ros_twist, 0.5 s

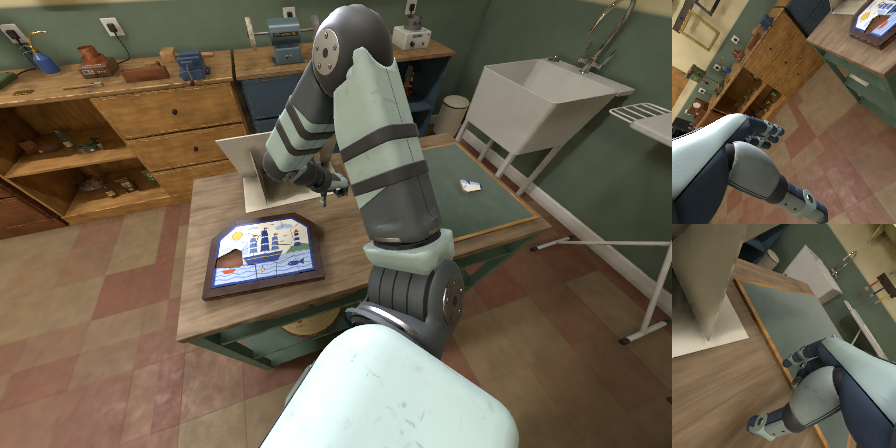R 372 -448 74, 1 -6 -100, -29 -95 6, 46, tips 12 -1 104, 13 79 105, 5 36 62, -8 34 55. L 424 377 274, 1 0 -100, -87 50 -1, 81, tips 13 10 103, 18 -89 104, 3 -90 105, -11 -90 102. Base. Head -55 53. Camera 95 -60 566, 35 -50 -80, -82 -58 0

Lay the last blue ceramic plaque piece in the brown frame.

right_twist: {linear: {x: -0.160, y: -0.248, z: -0.004}, angular: {x: 0.05, y: -0.03, z: -0.48}}
right_gripper: {position: 0.048}
right_thumb: {thumb_x: 0.000, thumb_y: -0.005, thumb_z: 0.000}
right_index: {index_x: 0.000, index_y: 0.004, index_z: 0.000}
right_middle: {middle_x: 0.000, middle_y: 0.000, middle_z: 0.000}
right_ring: {ring_x: 0.000, ring_y: 0.000, ring_z: 0.000}
left_twist: {linear: {x: 0.000, y: -0.001, z: 0.000}, angular: {x: 0.00, y: 0.00, z: 0.00}}
left_gripper: {position: 0.081}
left_thumb: {thumb_x: 0.000, thumb_y: 0.000, thumb_z: 0.000}
left_index: {index_x: 0.000, index_y: 0.000, index_z: 0.000}
left_middle: {middle_x: 0.000, middle_y: 0.000, middle_z: 0.000}
left_ring: {ring_x: 0.000, ring_y: 0.000, ring_z: 0.000}
cmd_vel: {linear: {x: 0.000, y: 0.000}, angular: {z: 0.000}}
head: {pan: 0.00, tilt: 0.00}
